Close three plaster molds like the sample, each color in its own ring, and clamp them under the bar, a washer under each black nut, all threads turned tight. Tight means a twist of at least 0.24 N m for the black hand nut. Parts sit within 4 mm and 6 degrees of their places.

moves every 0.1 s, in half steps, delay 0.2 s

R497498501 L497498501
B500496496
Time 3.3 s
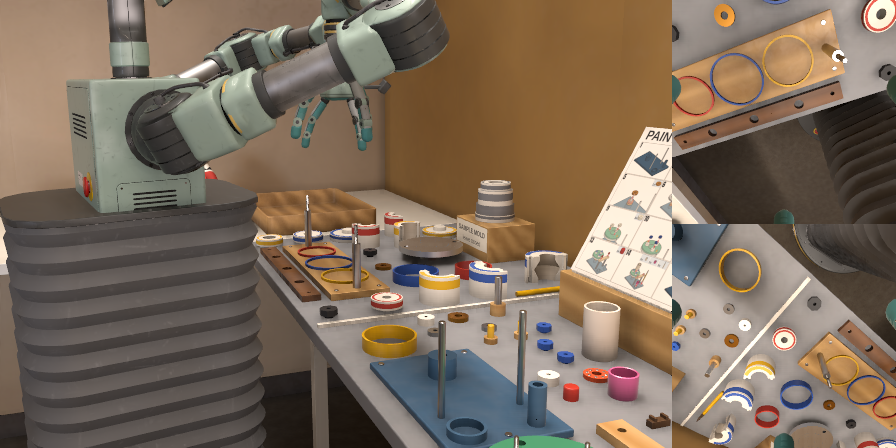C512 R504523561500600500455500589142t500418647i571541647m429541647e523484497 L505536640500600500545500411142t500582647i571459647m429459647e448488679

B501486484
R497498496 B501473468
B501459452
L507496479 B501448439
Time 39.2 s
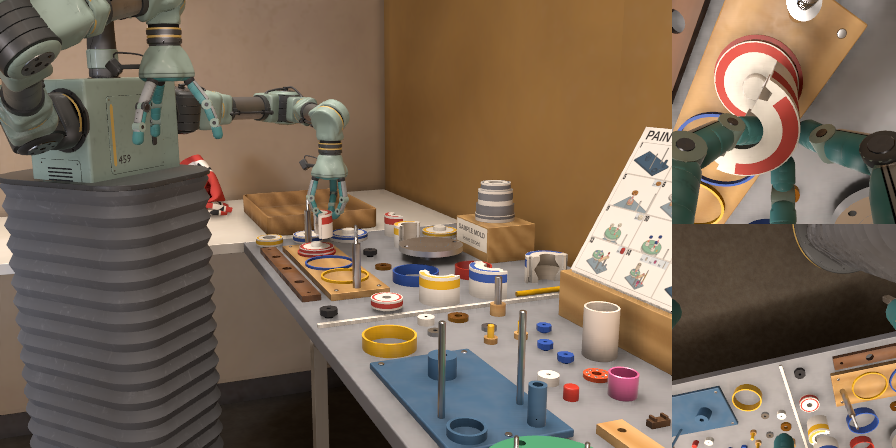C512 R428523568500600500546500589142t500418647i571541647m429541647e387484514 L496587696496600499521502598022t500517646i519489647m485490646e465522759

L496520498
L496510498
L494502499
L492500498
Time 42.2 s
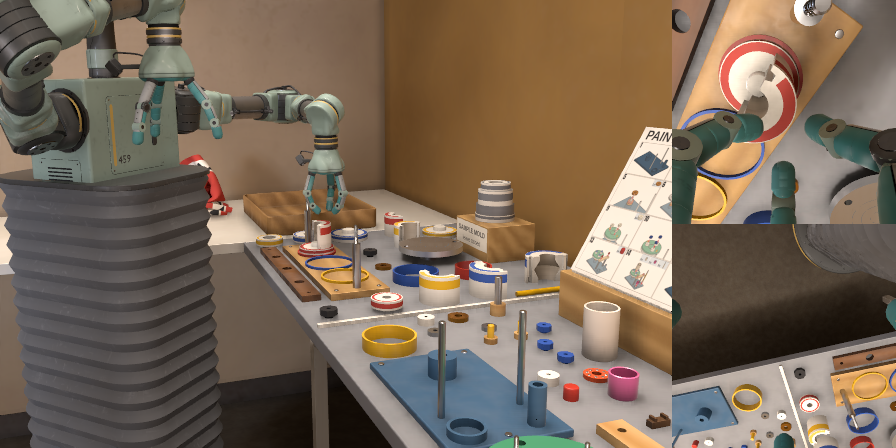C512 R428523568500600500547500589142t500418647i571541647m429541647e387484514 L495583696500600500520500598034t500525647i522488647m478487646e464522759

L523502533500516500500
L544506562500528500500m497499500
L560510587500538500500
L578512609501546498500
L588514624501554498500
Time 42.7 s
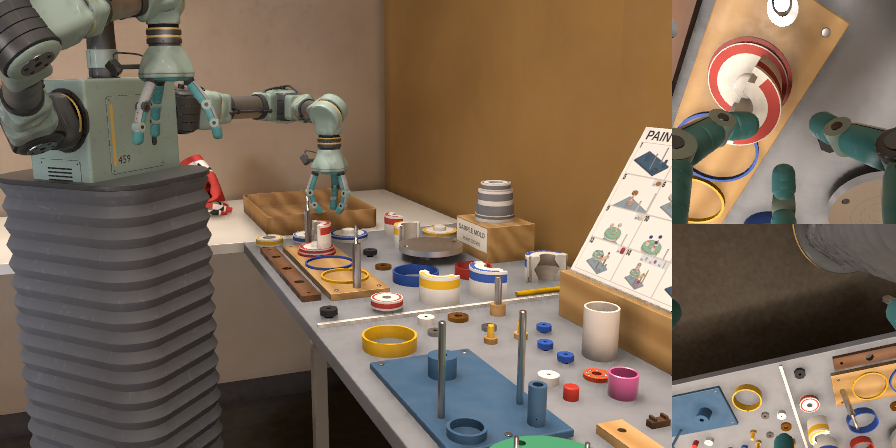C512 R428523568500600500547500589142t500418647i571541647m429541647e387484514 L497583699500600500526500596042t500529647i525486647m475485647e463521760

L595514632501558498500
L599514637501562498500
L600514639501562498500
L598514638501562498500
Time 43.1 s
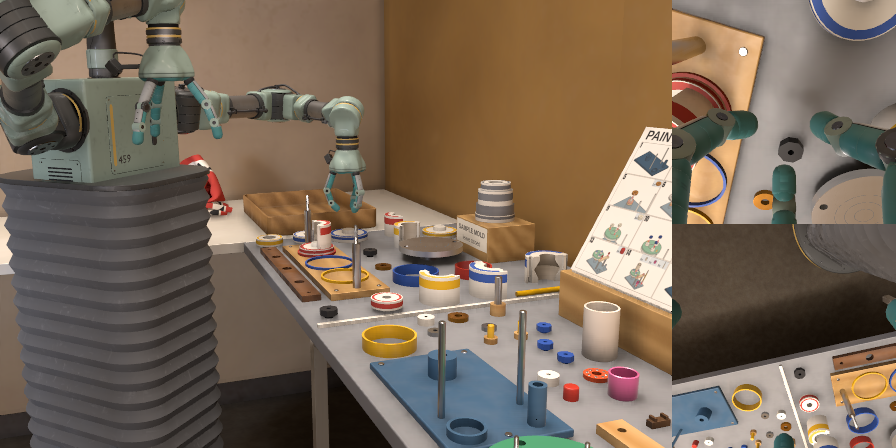C512 R428523568500600500547500589142t500418647i571541647m429541647e387484514 L510585716500600500549500587042t500529647i525486647m475486646e459521764

L593514631501558498500
L586512620501554498500
L573510602501546498500
L560508584501540498500e543504466
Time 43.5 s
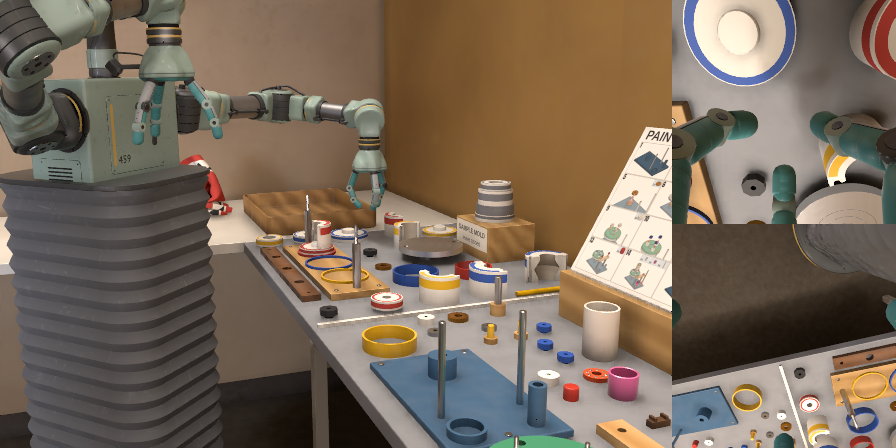C512 R428523568500600500547500589142t500418647i571541647m429541647e387484514 L525588736499600500574501568042t500529647i525486647m475486646e460521763

L544504562501530498500
L531500544501522498500
L518498526
L509496514
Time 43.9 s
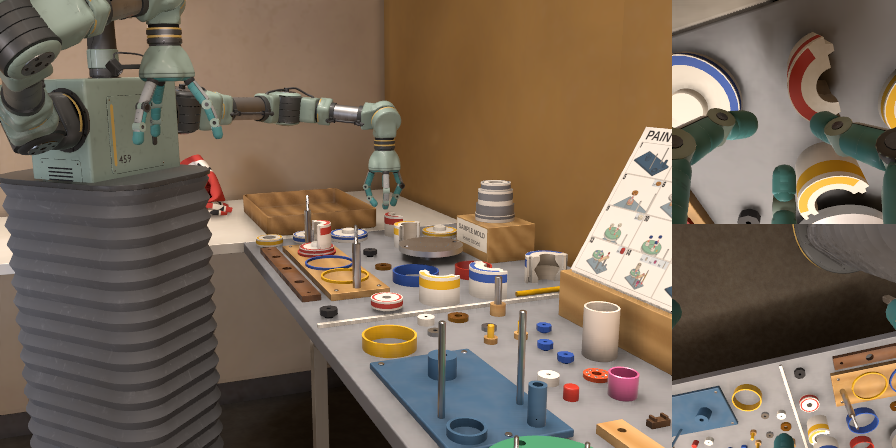C512 R428523568500600500546500589142t500418647i571541647m429541647e387484514 L535590751499600499587501550042t500529647i525486647m475486646e466523758

hold
L499496502
hold
hold
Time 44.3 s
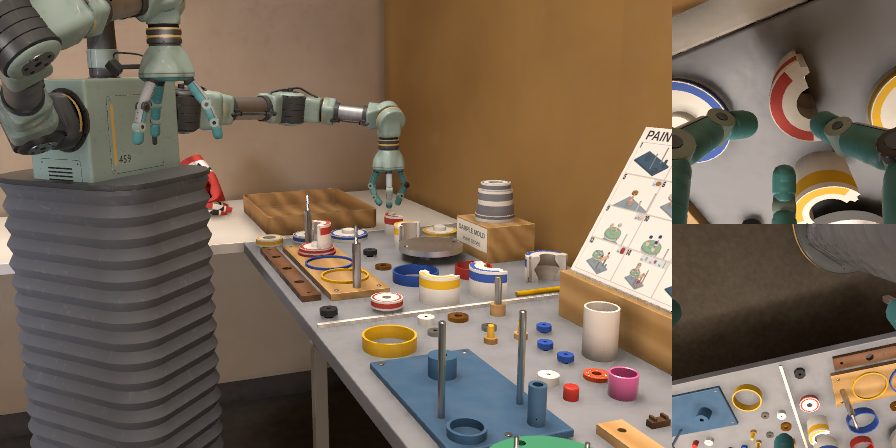C512 R428523568500600500547500589142t500418647i571541647m429541647e387484514 L538590754500600500589500545042t500529647i525486647m475486646e468523756

L496508500501514498500
L494520503501526498500
L494534503500526500500
L494542503
L496542500
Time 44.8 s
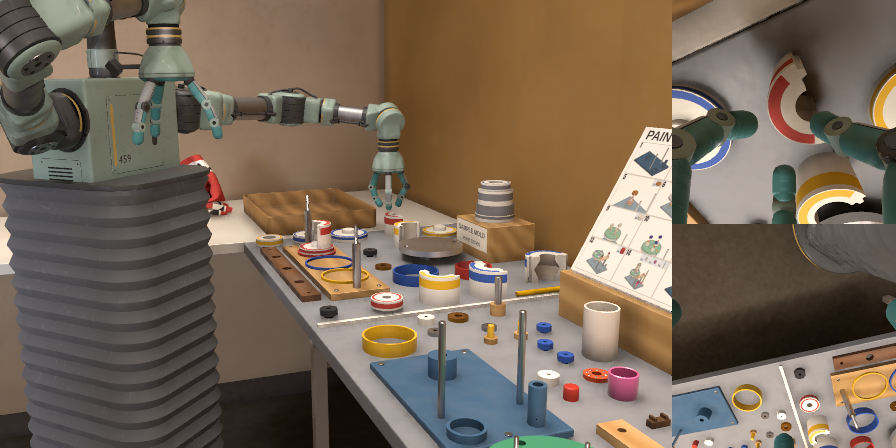C512 R428523568500600500547500589142t500418647i571541647m429541647e387484514 L538592754500600500592500539042t500529647i525486647m475486646e468523756

L496538500
L496528498
L496518498
L496510498
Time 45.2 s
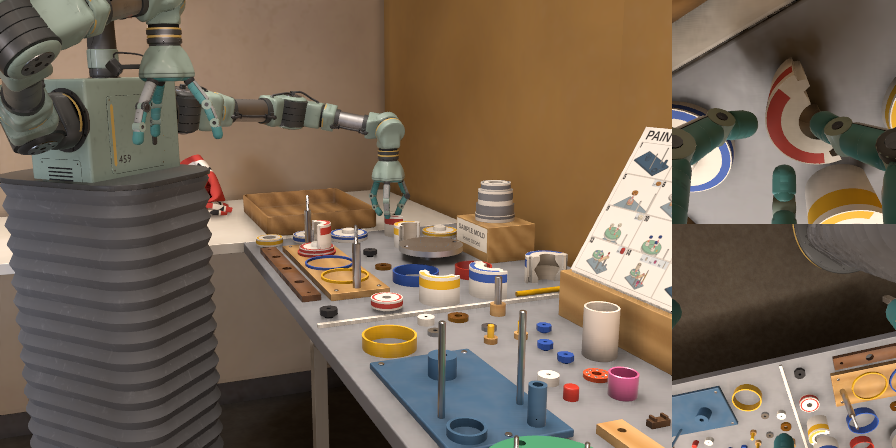C512 R428523568500600500547500589142t500418647i571541647m429541647e387484514 L538599755500600500594500534042t500529647i525486647m475486646e468525756

hold
hold
hold
hold
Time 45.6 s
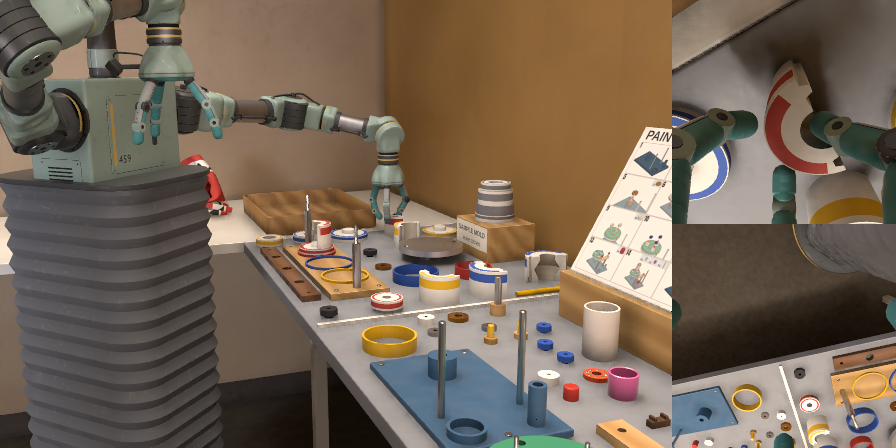C512 R428523568500600500546500589142t500418647i571541647m429541647e387484514 L538601755500600500594500534042t500529647i525486647m475486646e469526755

Lt500494500i495503500m504502500
hold
Lt500494500i495503500m504502500
Lt500494500i495503500m504502500
Lt500494500i495503500m504502500
Lt500499499i495503499m504502500
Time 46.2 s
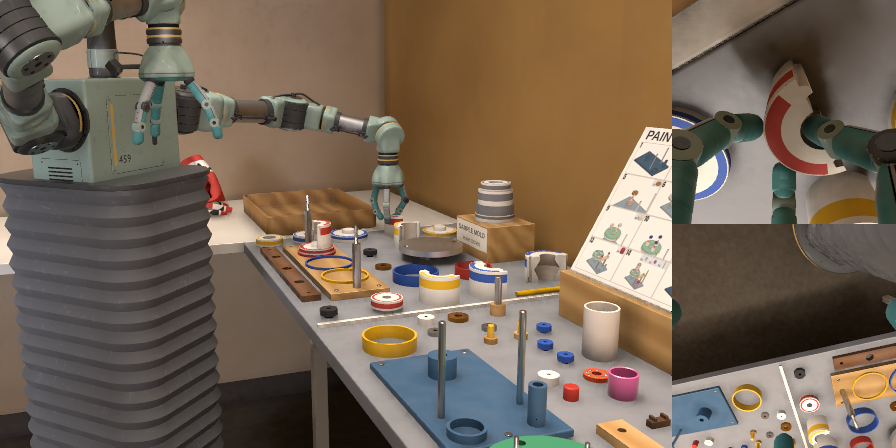C512 R428523568500600500547500589142t500418647i571541647m429541647e387484514 L538601755500600500594500534032t500523647i521488647m478487646e469526755

Lt500500499i499500499m504503500
Lt500494498i494503498m503502499
Lt500489496i490506495m507505496
Lt500487495i487508494m510506494
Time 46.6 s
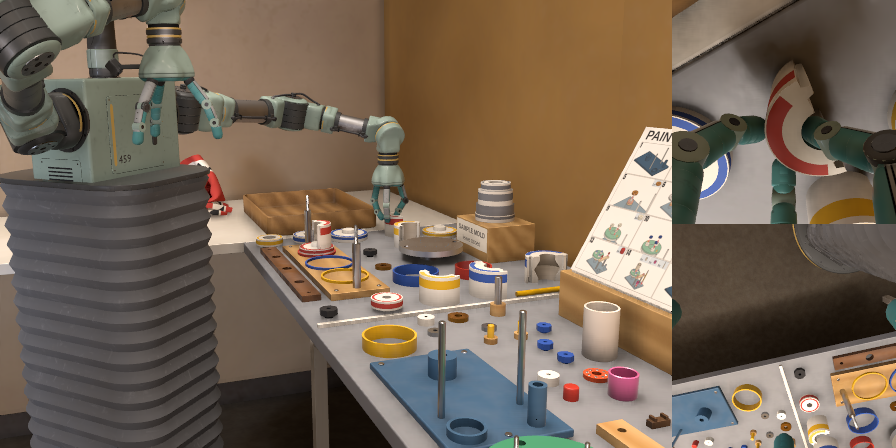C512 R428523568500600500547500589142t500418647i571541647m429541647e387484514 L538601755500600500594500534027t500522647i519489647m482489647e469526755

Lt500490496i491508495m508506495
Lm507506496
hold
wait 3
L496494498
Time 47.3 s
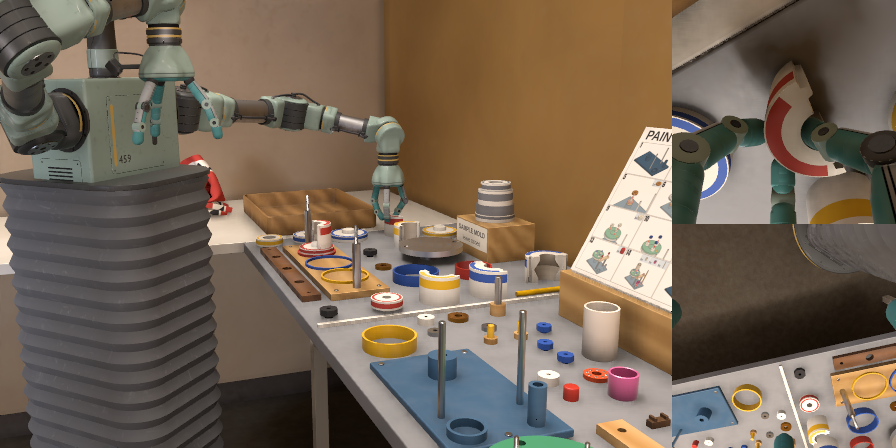C512 R428523568500600500546500589142t500418647i571541647m429541647e387484514 L538601755500600500594500534024t500520647i517489647m483489646e469526755

Li492509495
hold
hold
L496486498
L495476497
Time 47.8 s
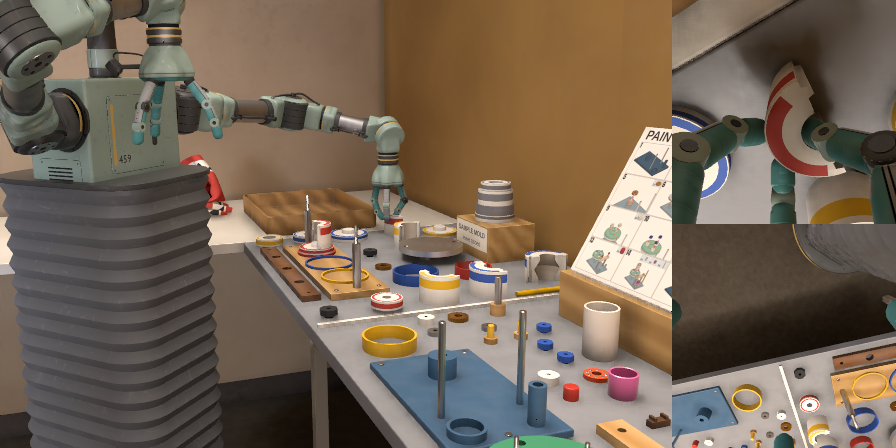C512 R428523568500600500547500589142t500418647i571541647m429541647e387484514 L538601755500600500594500534024t500520647i517490647m483489646e469526755

L492462494
L486452488
L476438476i493509496m506507497
L462428461t500488495i491510495m507508496
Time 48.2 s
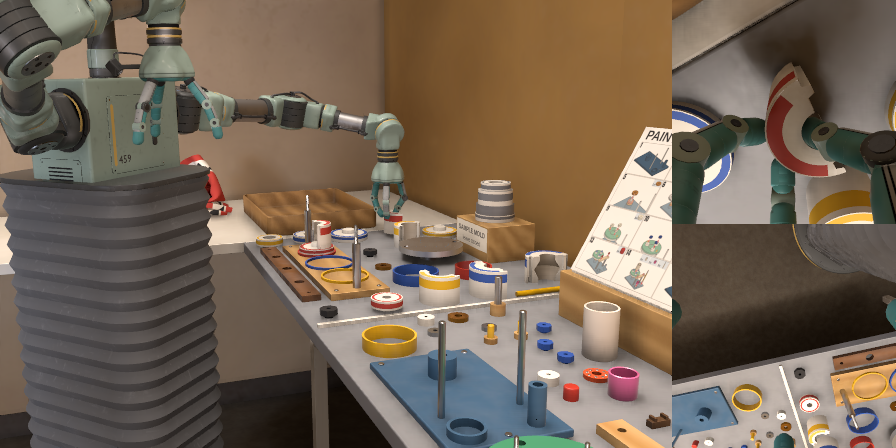C512 R428523568500600500547500589142t500418647i571541647m429541647e387484514 L537598754500600500594500534024t500520647i517490647m483489646e468525756

L442422439500502500500t500487495i490510494m508508495
L423420418t500487494i488511493m510509494
L407426403500504500500
L396432393i489511493m509509495
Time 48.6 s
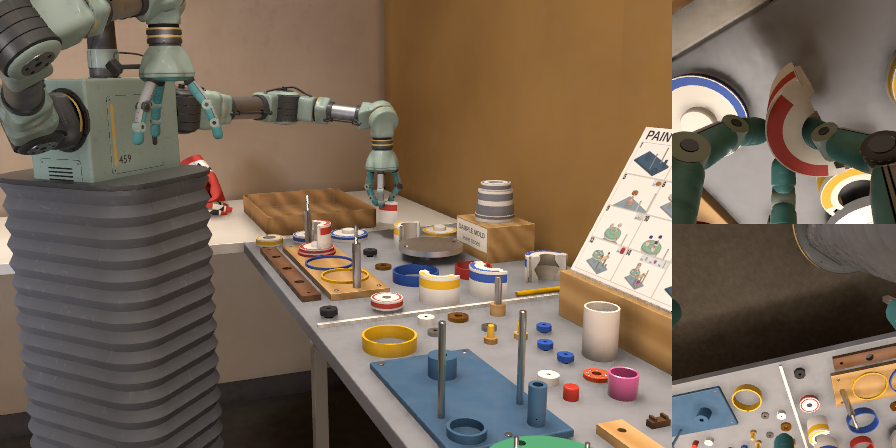C512 R428523568500600500547500589142t500418647i571541647m429541647e387484514 L532589748500600500594500534023t500520647i517490647m483490646e463522760

L389442384
L387448381500502500500
L384452377
L384454377499504502500
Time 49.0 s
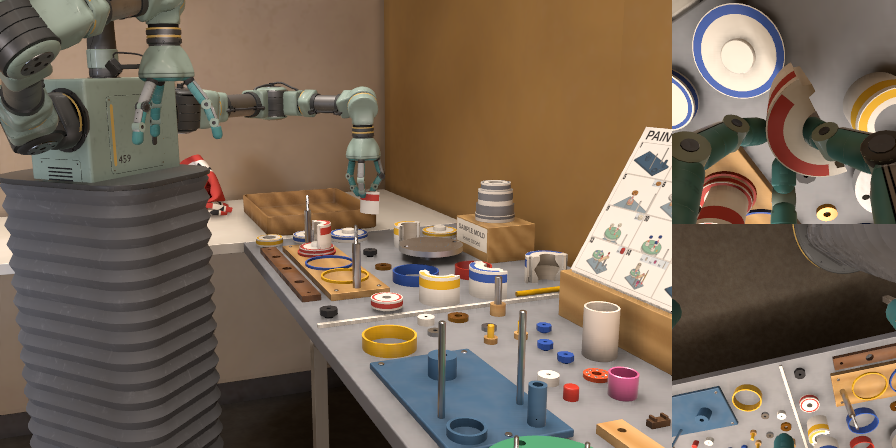C512 R427523568500600500547500589142t500418647i571541647m429541647e387484514 L518579733501600500595499532023t500520647i517491646m483490645e456519766

L382456376
L381458378499504502500
L384464377
L385472380499504502500t500486494i490511494m508509495
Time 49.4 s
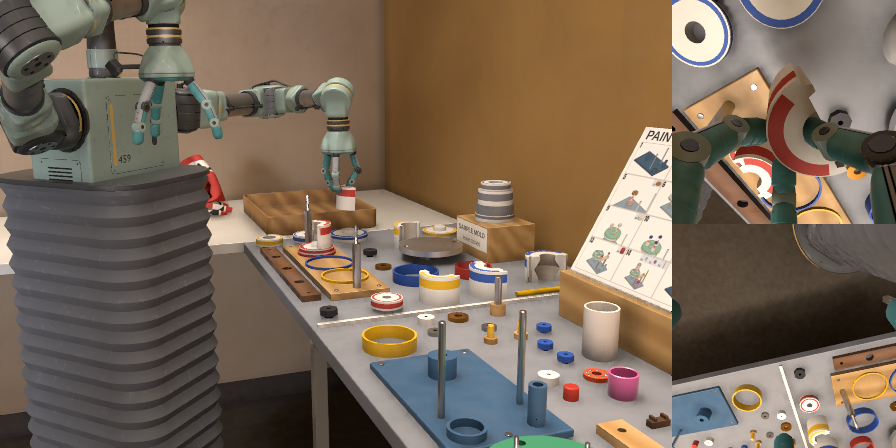C512 R428523568500600500547500589142t500418647i571541647m429541647e387484514 L501573715501600500595499531023t500520647i517491646m483490645e453518767

L397486391
Re502500501 L409500406e556498459
L432512432
L455518453
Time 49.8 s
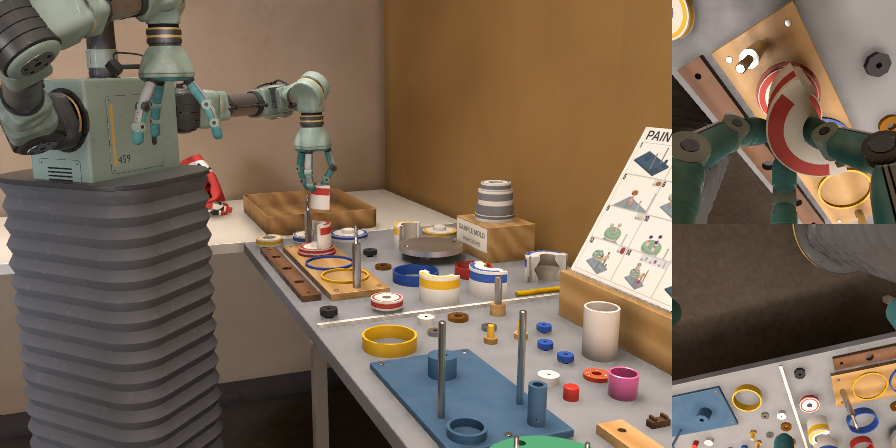C512 R428523568500600500547500589142t500418647i571541647m429541647e387484514 L485569698501600500596499529023t500520647i517491646m483491645e459518763

L471520473
L483520484
L490516493
L495512497
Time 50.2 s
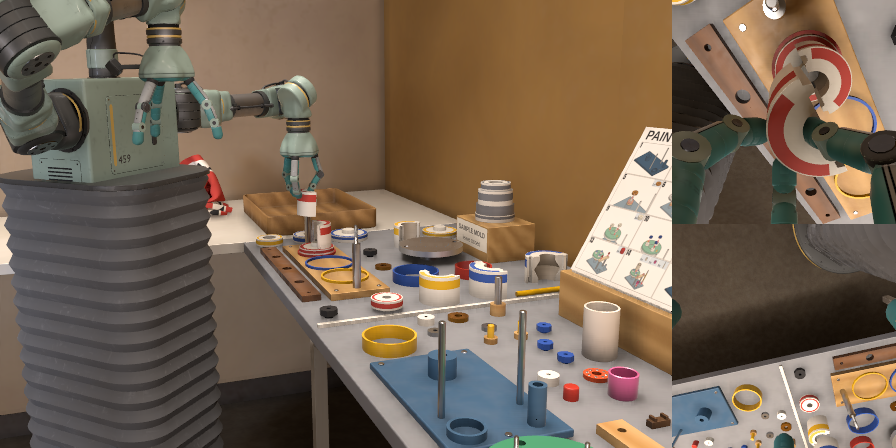C512 R428523568500600500546500589142t500418647i571541647m429541647e387484514 L478572690500600500596500529023t500520647i517491646m483491645e464518759

L496506498i491511495m507508496
hold
hold
hold
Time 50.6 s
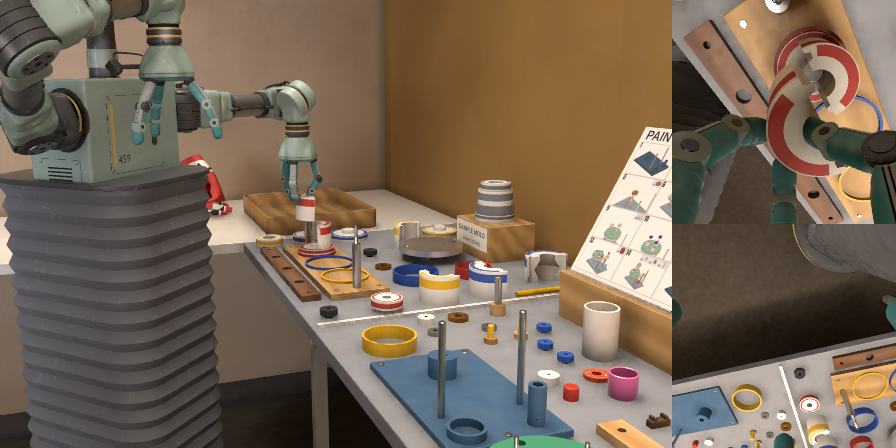C512 R428523568500600500546500589142t500418647i571541647m429541647e387484514 L477574690500600500596500529023t500520647i517491647m483491645e465519759

hold
hold
hold
L497498501
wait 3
L498508499506498494500
L498520499512496490500t500485493i491512494m506509496
L498540499
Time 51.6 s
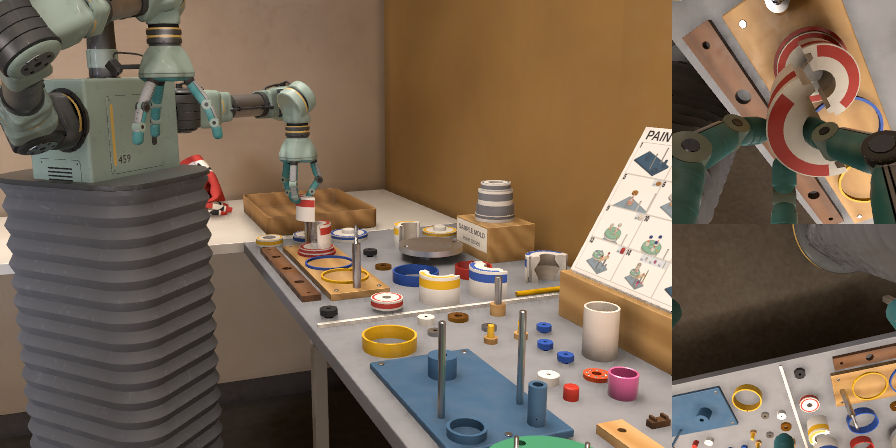C512 R428523568500600500547500589142t500418647i571541647m429541647e387484514 L477575690500600500596500529023t500520647i517491647m483491645e465519759

L498554499508498493500
L497564501
L497566501
L497560501
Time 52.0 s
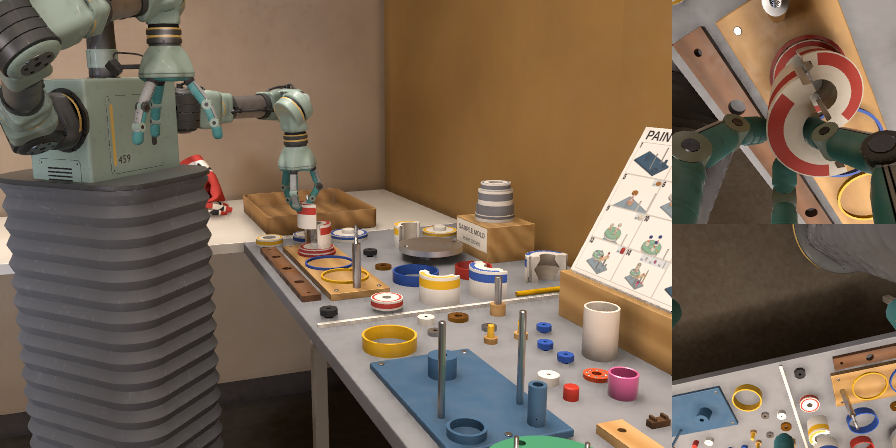C512 R428523568500600500547500589142t500418647i571541647m429541647e387484514 L478581690504600505595495531023t500520647i517491647m483491645e467521757

L497550501
L497536501
L498524499
L502512501
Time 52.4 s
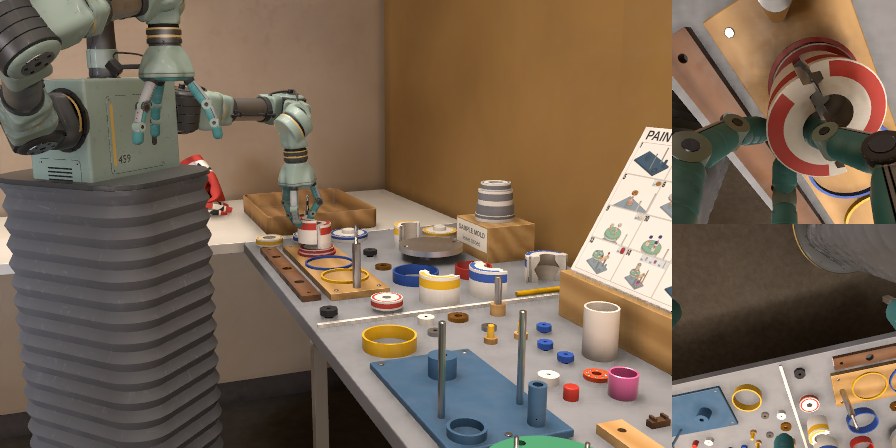C512 R428523568500600500547500589142t500418647i571541647m429541647e387484514 L478590690504600505595494531023t500520647i517491647m483491645e467524756

L506504501
L510500503
L510498503
Li491511494m505509497
